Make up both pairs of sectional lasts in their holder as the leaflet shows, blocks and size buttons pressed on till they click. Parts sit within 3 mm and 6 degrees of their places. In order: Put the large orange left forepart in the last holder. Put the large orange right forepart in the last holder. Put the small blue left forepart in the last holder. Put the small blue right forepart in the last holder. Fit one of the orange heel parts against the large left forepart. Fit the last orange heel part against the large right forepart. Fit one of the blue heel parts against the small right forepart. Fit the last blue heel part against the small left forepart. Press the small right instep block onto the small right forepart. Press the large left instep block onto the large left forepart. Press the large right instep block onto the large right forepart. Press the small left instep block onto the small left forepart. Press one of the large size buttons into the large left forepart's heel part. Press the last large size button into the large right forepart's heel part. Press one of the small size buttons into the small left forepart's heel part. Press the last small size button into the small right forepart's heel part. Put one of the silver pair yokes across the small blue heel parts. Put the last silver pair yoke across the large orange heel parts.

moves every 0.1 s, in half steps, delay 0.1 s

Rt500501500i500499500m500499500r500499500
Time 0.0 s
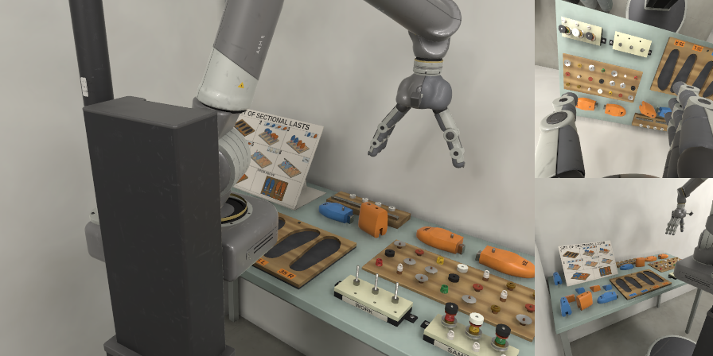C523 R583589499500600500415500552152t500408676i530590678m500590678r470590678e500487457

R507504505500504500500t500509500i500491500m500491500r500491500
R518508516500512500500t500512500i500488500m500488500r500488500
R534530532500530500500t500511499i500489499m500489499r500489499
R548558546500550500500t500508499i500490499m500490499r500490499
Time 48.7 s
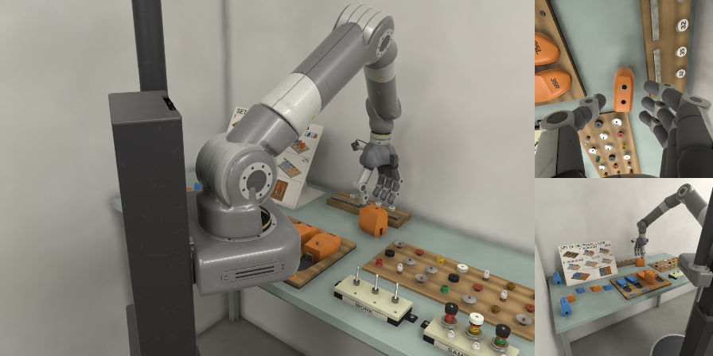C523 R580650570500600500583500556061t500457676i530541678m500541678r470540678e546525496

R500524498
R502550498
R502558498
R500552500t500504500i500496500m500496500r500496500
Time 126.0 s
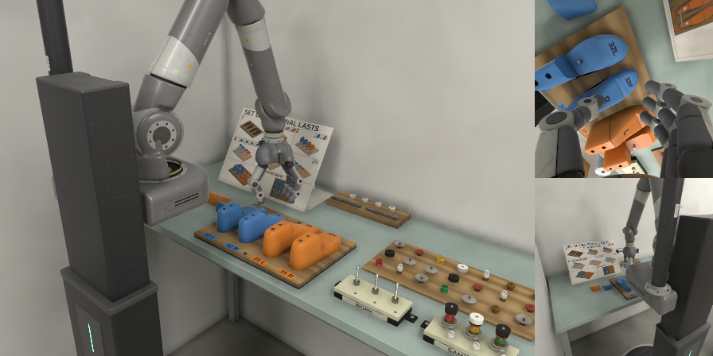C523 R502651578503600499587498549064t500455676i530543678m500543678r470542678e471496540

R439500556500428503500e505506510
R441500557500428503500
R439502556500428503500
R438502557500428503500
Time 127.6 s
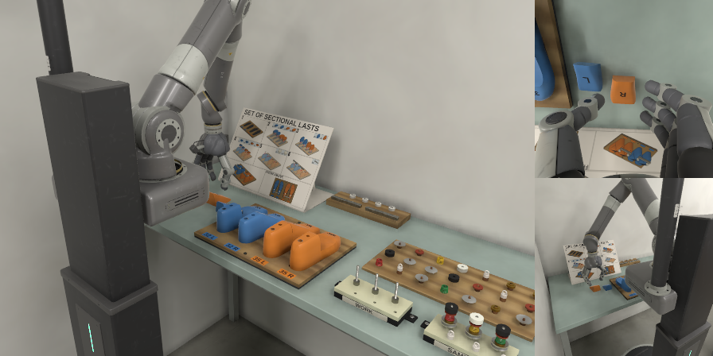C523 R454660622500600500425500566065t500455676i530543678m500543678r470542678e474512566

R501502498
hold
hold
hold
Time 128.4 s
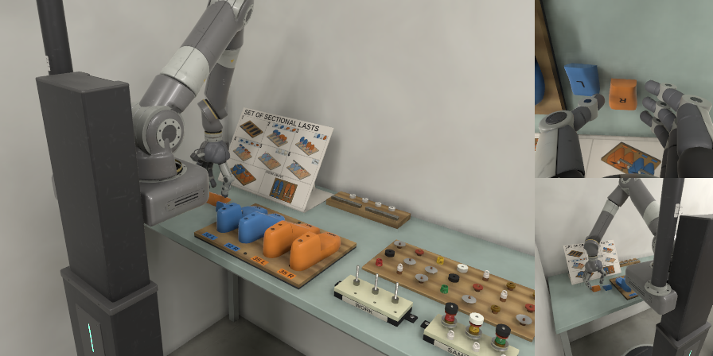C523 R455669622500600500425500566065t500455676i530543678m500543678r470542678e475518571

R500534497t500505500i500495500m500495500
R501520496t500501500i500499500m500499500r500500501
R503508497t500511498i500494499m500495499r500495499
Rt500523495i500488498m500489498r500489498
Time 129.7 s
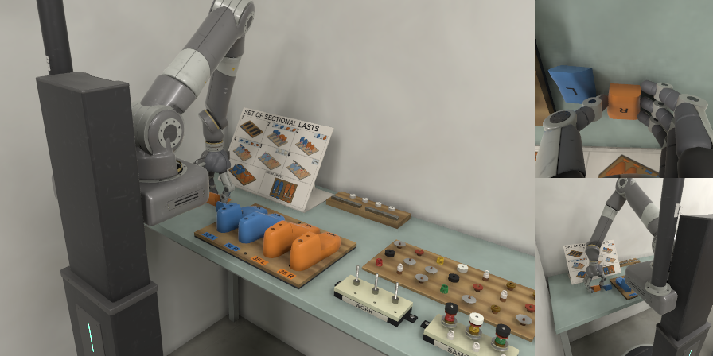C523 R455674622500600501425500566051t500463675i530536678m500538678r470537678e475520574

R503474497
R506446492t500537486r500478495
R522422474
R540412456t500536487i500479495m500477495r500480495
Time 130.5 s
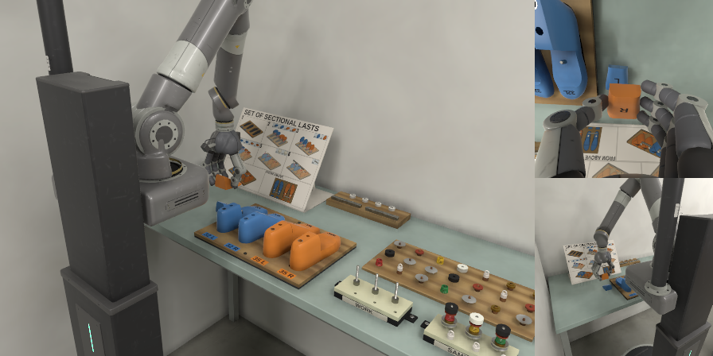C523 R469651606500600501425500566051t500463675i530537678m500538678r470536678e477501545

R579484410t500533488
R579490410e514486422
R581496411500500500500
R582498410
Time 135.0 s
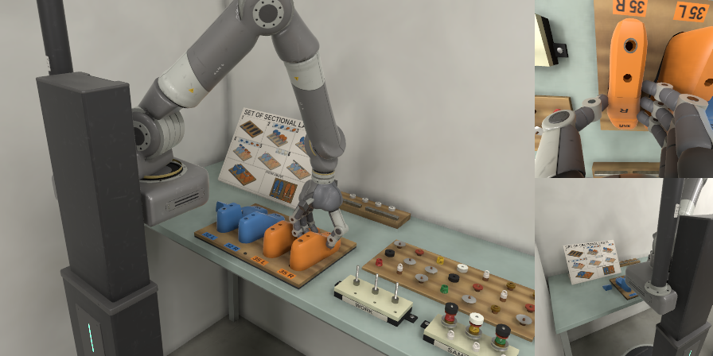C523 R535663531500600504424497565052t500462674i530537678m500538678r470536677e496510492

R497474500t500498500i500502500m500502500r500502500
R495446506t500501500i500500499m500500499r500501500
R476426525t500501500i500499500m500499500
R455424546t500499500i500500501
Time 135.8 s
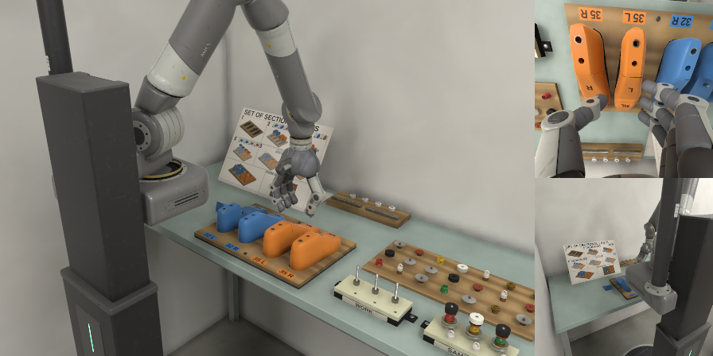C523 R517645550501600503425499566055t500460675i530538678m500538678r470538678e480496504

R416500586499502502500
R417502585e493496554
R417502585e494500553
R419500586500502500500e493502557
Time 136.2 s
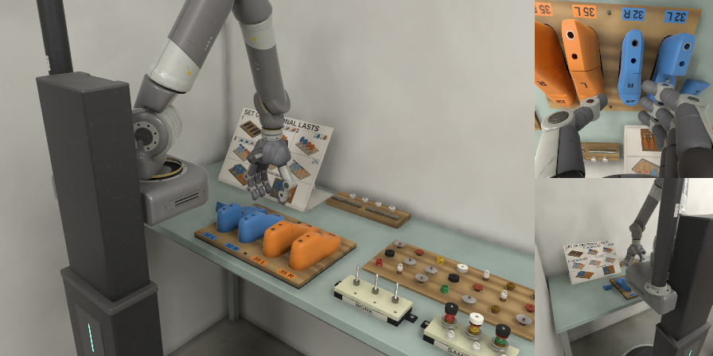C523 R498645569501600501426499567055t500460675i530538678m500538678r470538678e477494517

R417500585499502502500e493504560
R416502586e495508561
R419502586e497512563
R420508582499502502500e498516567
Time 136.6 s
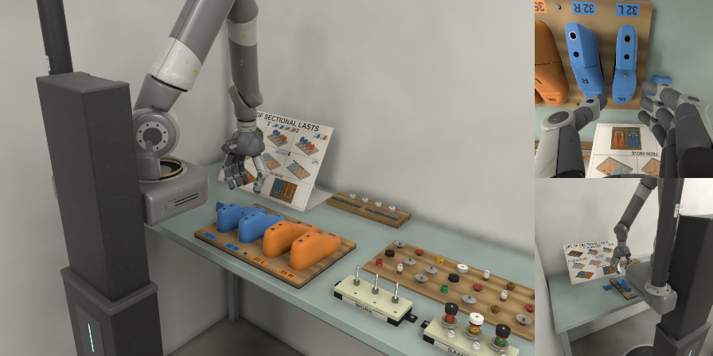C523 R479646589500600500427500568055t500460675i530538678m500538678r470538678e475496532

R427528577
R437548565
R459556542
R482554518
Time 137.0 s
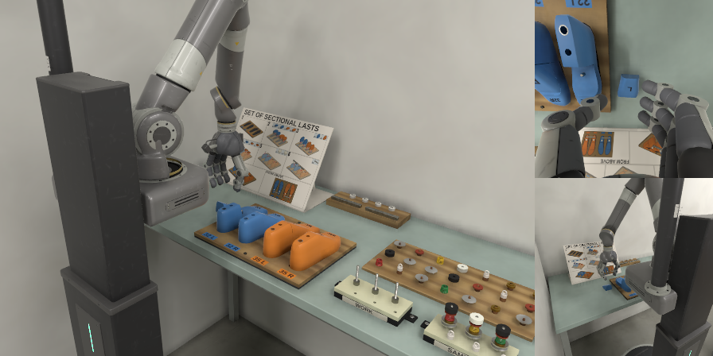C523 R466655603500600499427501569055t500460675i530538678m500538678r470538678e476503550

R496538505
R500522500
R501510498
hold
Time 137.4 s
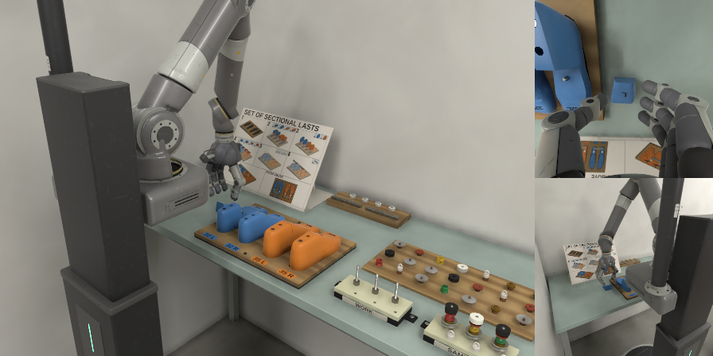C523 R465661603500600500427500569055t500460675i530538678m500538678r470538678e477506555

hold
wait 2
R499522502500502500500t500502500i500499500m500499500r500499500
R499544502t500507499i500496499m500496499r500496499
R499550502t500503500i500498500m500498500r500498500
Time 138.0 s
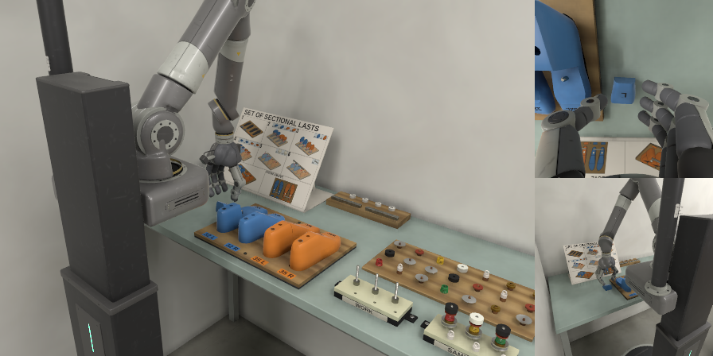C523 R465664603500600500428500569054t500460675i530538678m500538678r470538678e478509559

R499544502t500499500i500500501m500500501
R495528503t500497501i500501501m500501501
R492514506i500501500r500501500
R496510505
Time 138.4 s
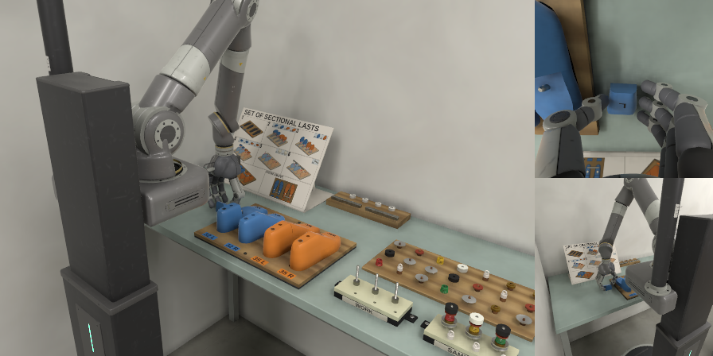C523 R464672604500600500428500569052t500461676i530537678m500537678r470536678e477514565

R500512500
R501508498
R501502498
Rt500505500i500495500m500495500r500495500
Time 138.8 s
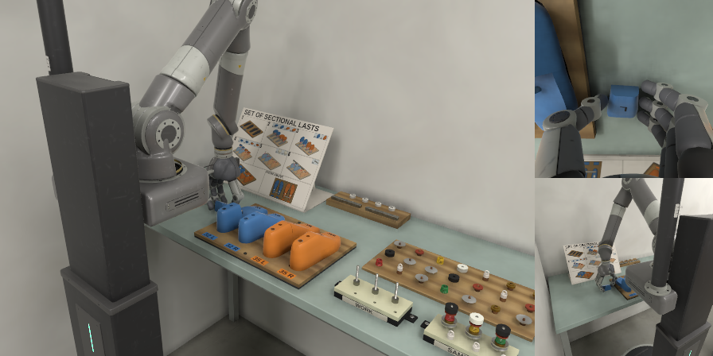C523 R464674604500600500428500569053t500461676i530537678m500537678r470537678e477514566

hold
Rt500505500i500495500
Rt500508498i500497499m500496499r500498499
Rt500525492i500489497m500487497r500489497
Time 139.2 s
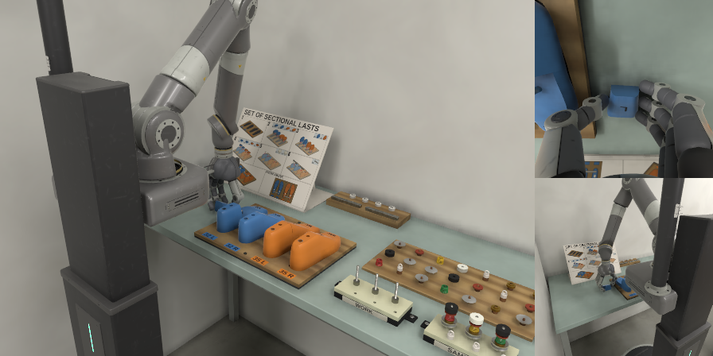C523 R464674604500600500428500569049t500463676i530533678m500535678r470533678e477514566

Rt500539483i500481494m500478494r500481494
Rt500538484i500480494m500478494
Rt500536485i500480494m500477493r500481495
Rt500534487i500480495m500477494
Rt500533487i500481495m500478494r500482495
Ri500482495
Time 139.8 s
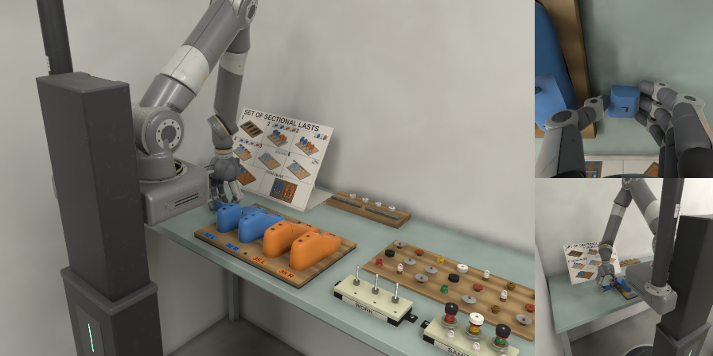C523 R464674604500600500428500569046t500466675i530532678m500535678r470532677e477514566

R501486498t500532488m500479494r500483496
R503454497t500531489m500479495r500484496
R508422488
R517400470t500530489i500483496
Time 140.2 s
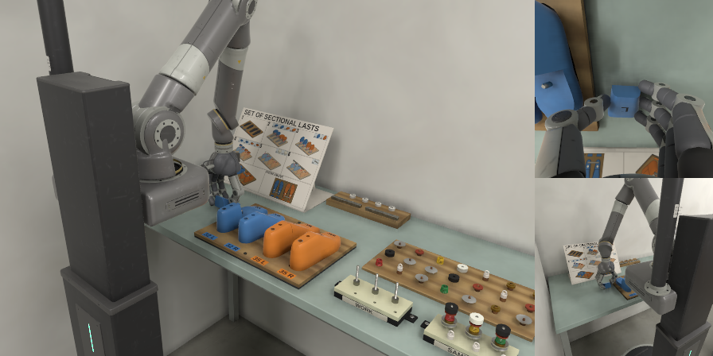C523 R465664603500600500428500569046t500466675i530532678m500535678r470531677e477508558

R533406449502498501500
R551434422500496503500e482444398
R560464412500494503500t500529490i500484496m500480495r500486496e475458418
R553482422
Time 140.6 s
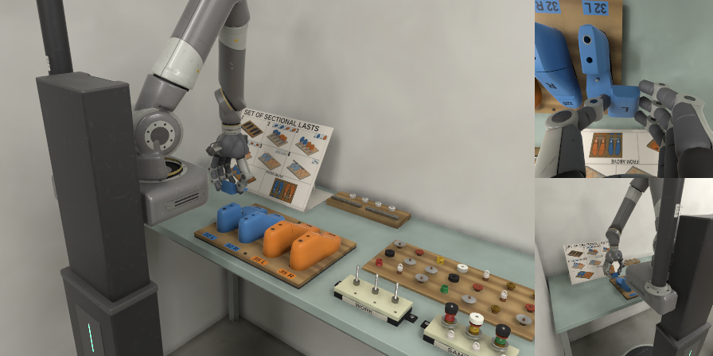C523 R475649588499600502426498567046t500466675i530532678m500535678r470531677e472496536

R538492440500498500500t500528491
R522504468500498500500m500481495
R506508490
R500506500
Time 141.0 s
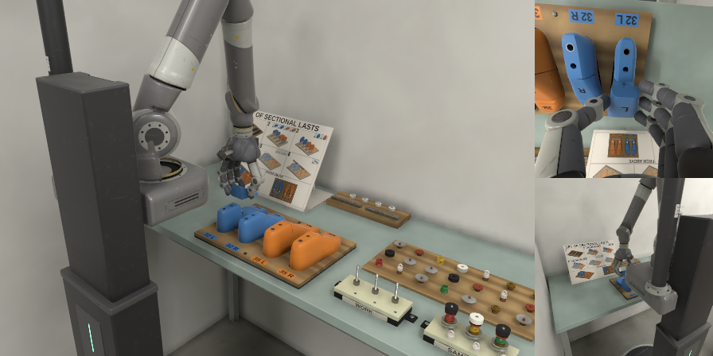C523 R480649580499600502425498566046t500466675i530532678m500535678r470531677e473494530

hold
Rt500527491i500485496r500487497
hold
hold
R503520500501500498500
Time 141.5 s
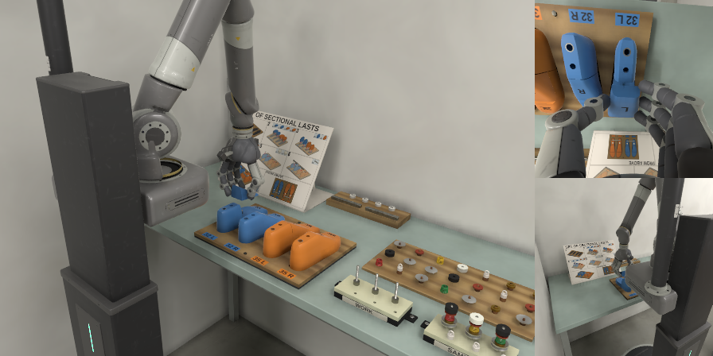C523 R480649580499600502425498566046t500466675i530532678m500535678r470531678e473494531

R503540500503500500500
R500546497503500500500t500526492m500482495r500488497
R500538497
R497526497
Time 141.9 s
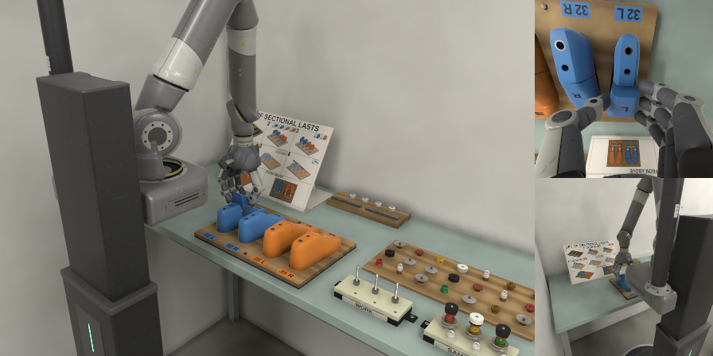C523 R481658580499600503425497566046t500466675i530532678m500535678r470531678e477499538

R498516499i500486496
R498514499
R500514500
R500516500t500525492
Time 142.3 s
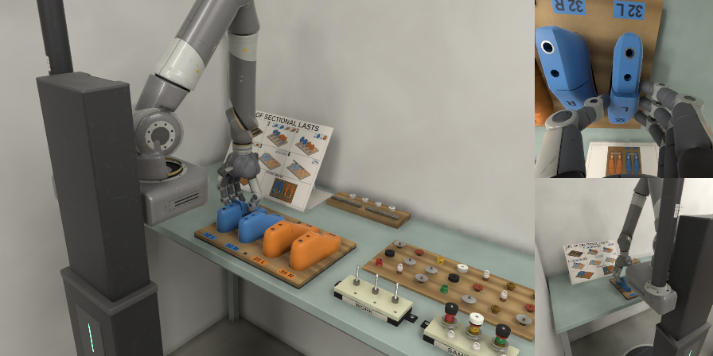C523 R480662580499600503425497566046t500466675i530532678m500535678r470531678e478501542

R500516500
R501516498
R501520498
R501526498t500527491i500486497m500483496
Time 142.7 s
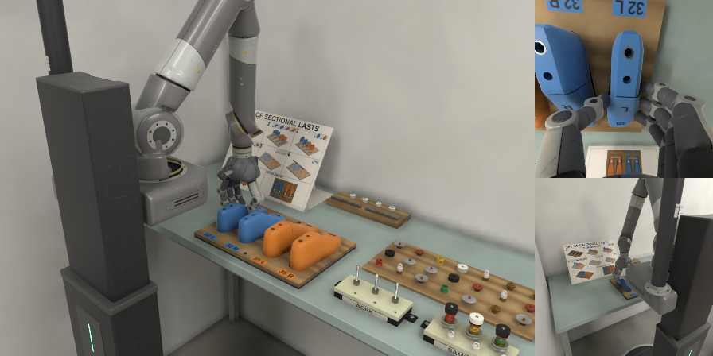C523 R480664580500600504425497566046t500466675i530533677m500535678r470531677e478502545

R501530498t500529490i500485497r500487497
Rt500532488i500483496m500481495r500485496
Rt500534487i500481496m500479495r500483496
Rt500536486i500480495m500478494r500482495
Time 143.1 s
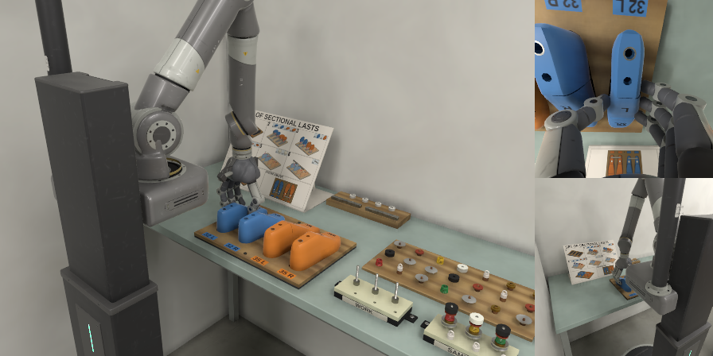C523 R480664580500600504425497566046t500466674i530533677m500535678r470532677e478502545

R500528500t500537485i500479495m500477494r500481495
R500526500t500536486i500480495m500478494
R500516500t500530490i500483497m500481496r500484497
R500504500t500521494i500488498m500487497r500489498
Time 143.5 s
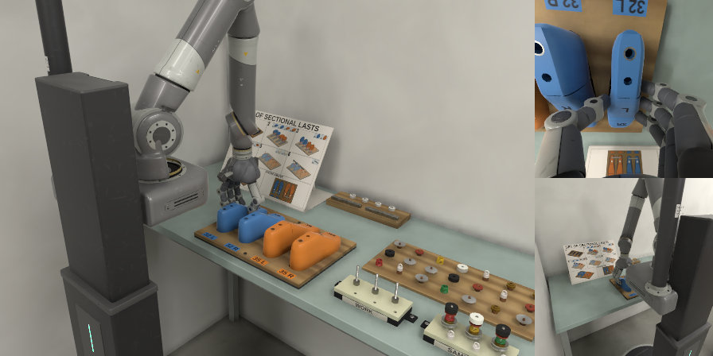C523 R480664580500600504425497566046t500466674i530533677m500535678r470532677e478502544

R500502500t500507498i500496499m500495499r500496499
R500496500t500499500i500500499m500501500r500501500
R502472501t500498500i500502500m500502500r500502500
R510444503t500497500i500503500m500503500r500504500
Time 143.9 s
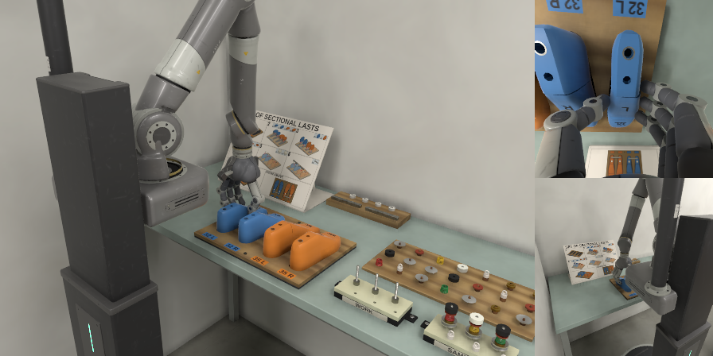C523 R480661580500600504425497566049t500465675i530535677m500537678r470532677e477500541

R533426507497500500500m500502500r500504500e483468433
R553420511494500500500t500496501r500504501e478472442
R551436514i500502501r500503501
R541458511497500500500t500497501
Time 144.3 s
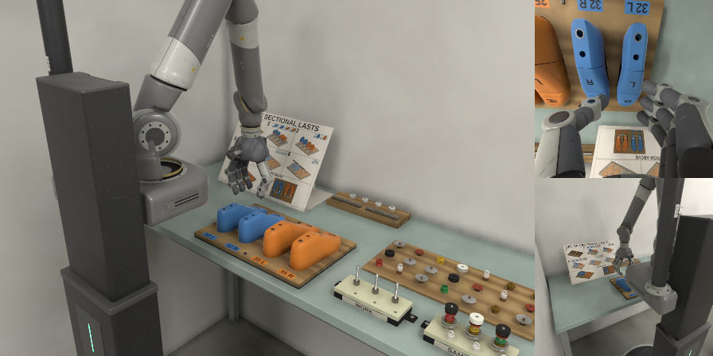C523 R489646582500600501425499566054t500461675i530537677m500539678r470537678e473494529

R525480505497500500500r500502500
hold
hold
hold
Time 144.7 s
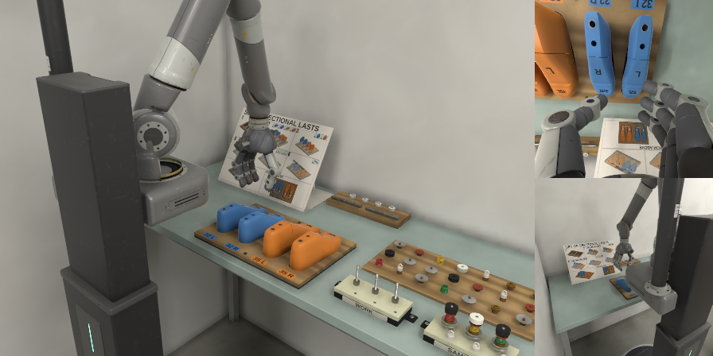C523 R492643583500600500425500566055t500460676i530539678m500539678r470539678e473494528

hold
R500500500
Rt500497501i500505501m500503501r500505501
Rt500484505i500520502m500515504r500520502
Rt500466505i500552498m500533504r500552498
Rt500455500i500570485m500543499r500570485
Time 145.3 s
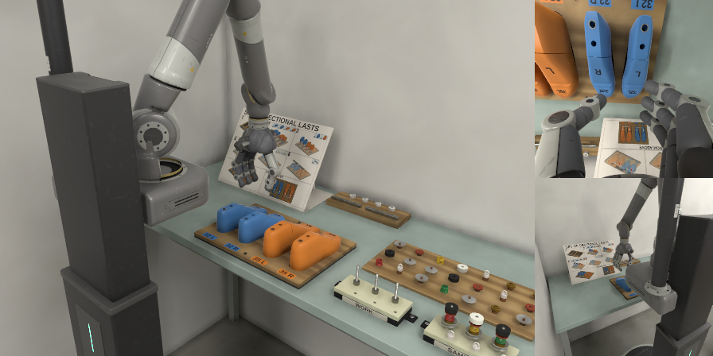C523 R492643583500600500425500566074t500451679i530551680m500548681r470552680e473494528

Rt500466497i500561477m500536496r500561477
Rt500479496i500530485r500528485
Rt500488496i500513491r500515489
Rt500494497i500507494r500508494
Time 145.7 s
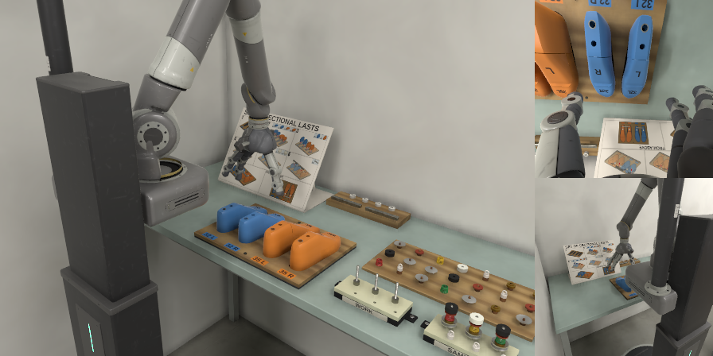C523 R492643583500600500425500566152t500412678i530619662m500589679r470617663e473494528

hold
R505498497500502500500t500506499m500492500
R515492495500508500500t500511500m500488500
R526494491500526500500t500512500m500490499
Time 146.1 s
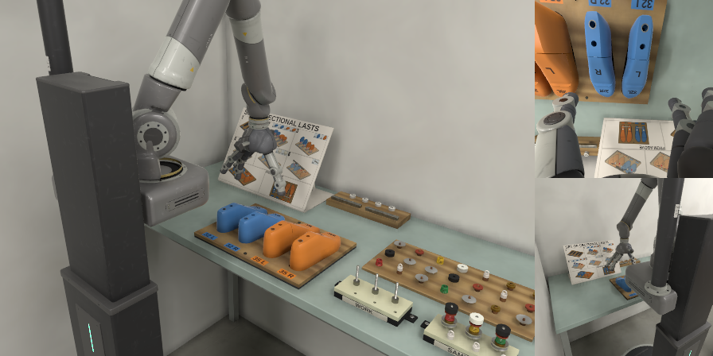C523 R493643582500600500426500567149t500413676i530624657m500585679r470624657e473494527

R536506486500548500500t500509499m500491499
R541516485500564500500t500507499m500490499
R543518487500570500500t500506500m500489500
R543518484500570500500t500506500m500488500
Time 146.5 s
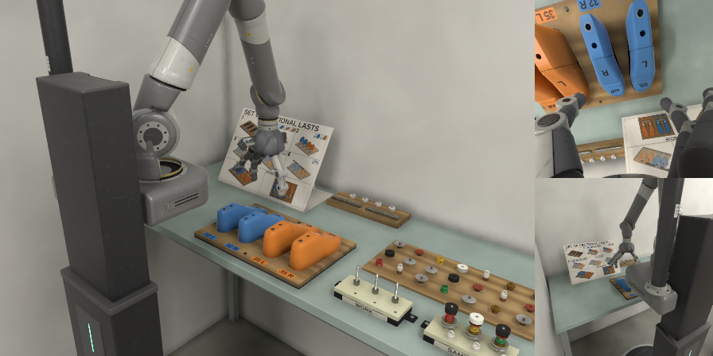C523 R501644579500600500458500591123t500424676i530624657m500571678r470624657e475495528

R543518484498568499500t500507500m500488500
R544516485498568499500t500508500m500488500
R543516487500568500500t500508500m500488500
R543516487501568498500t500508500m500488500
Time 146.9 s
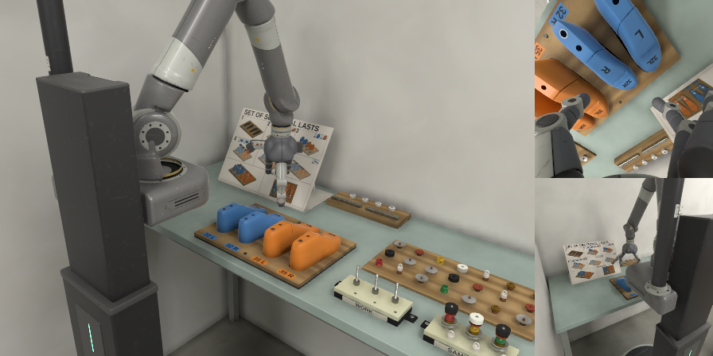C523 R511648576499600500511500599101t500432676i530624657m500557678r470624657e479498531

R543516489501568498500t500509499m500488494
R545514494500568500500t500509500m500488489
R547514498498568499500t500510500m500487484
R546512502498568499500t500510500m500489488
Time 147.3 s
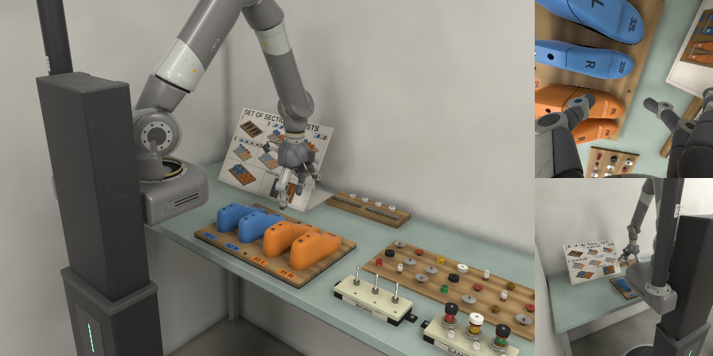C523 R521652574499600500561500579075t500441676i530624657m500540670r470624657e483501535

R543510505500568500500t500510498m500490493
R544508506501570498500t500511492m500491498
R545508509500568497500t500512486m500487499
R544506514498568499500t500512484m500495500
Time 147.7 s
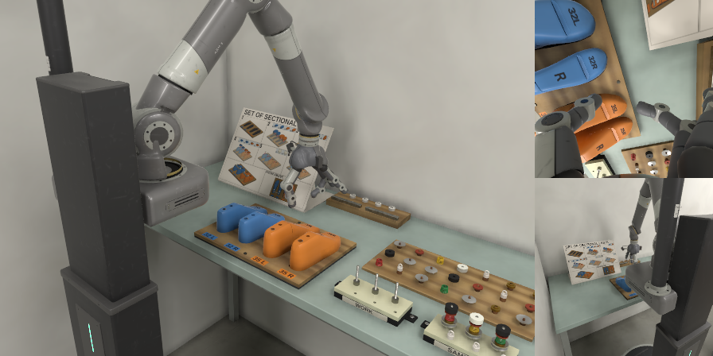C523 R531654575500600500593500536049t500455672i530624657m500527660r470624657e485505541

R543506518500568500500t500511489m500495500
R543504518501568498500t500508495m500497500
R541504517501570498500t500507499e509520526
R540504521501570498500t500506500e508522528
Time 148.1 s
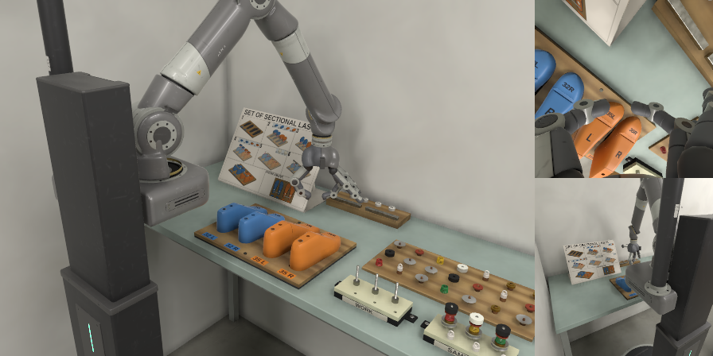C523 R541655579499600500599501483029t500468657i530624657m500520660r470624657e488510548

R540502524498568499500t500505500e507522532
R537502524498568499500t500506500e504524535
R537502524501568498500t500505500
R536500525501568498500t500505500
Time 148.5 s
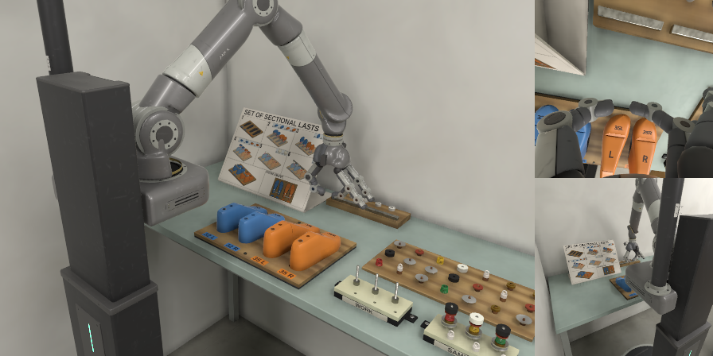C523 R550656584499600500576500435021t500474658i530624657m500519660r470624657e489516555

R538500527500568500500t500500499m500499500
R538502527500568500500t500503498i500498502m500493497r500499501
R538502527500568497500t500503500i500501500m500499500r500500499
R538502527500570497500t500504499i500498502m500495498r500499501
